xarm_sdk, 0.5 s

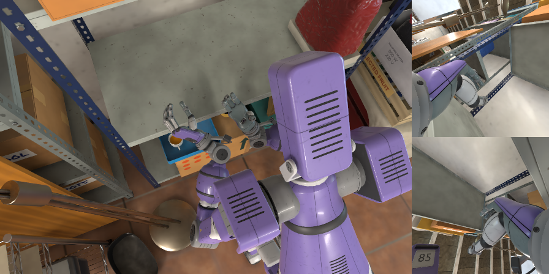R 430 41 868, -24 20 95, 91 38 15, 84, tips 15 -3 124, 21 97 126, 4 96 125, -12 97 122. L 520 237 851, 95 -1 30, 11 -91 -39, 28, tips 15 -25 125, 21 -68 125, 4 -68 125, -12 -69 122. Camera 69 298 1702, 34 -12 -93, -37 -93 -1
right.set_servo_cartesian([430.3, 41.2, 867.7, 8.9, -15.9, -70.0])
right.set_gripper_position(746)
right.move_thumb(14.8, -2.8, 124.3)
right.move_index(21.0, 96.6, 125.7)
right.move_middle(4.0, 96.4, 125.3)
right.move_ring(-12.5, 96.8, 121.6)
left.set_servo_cartesian([519.8, 237.2, 850.7, -52.9, -60.4, -124.0])
left.set_gripper_position(248)
left.move_thumb(15.3, -25.5, 124.5)
left.move_index(21.0, -68.5, 125.4)
left.move_middle(4.1, -68.4, 125.2)
left.move_ring(-12.5, -68.6, 121.6)

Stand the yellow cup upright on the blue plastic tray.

right.set_servo_cartesian([404.0, 14.4, 835.2, 12.6, -1.0, -55.0])
right.set_gripper_position(747)
right.move_thumb(15.1, -2.4, 125.0)
right.move_index(21.0, 97.1, 125.4)
right.move_middle(4.0, 96.6, 125.3)
right.move_ring(-12.5, 96.6, 121.7)
left.set_servo_cartesian([454.2, 238.5, 797.1, -59.5, -64.6, -108.9])
left.set_gripper_position(246)
left.move_thumb(15.4, -25.2, 124.5)
left.move_index(21.0, -67.8, 125.7)
left.move_middle(4.1, -67.9, 125.4)
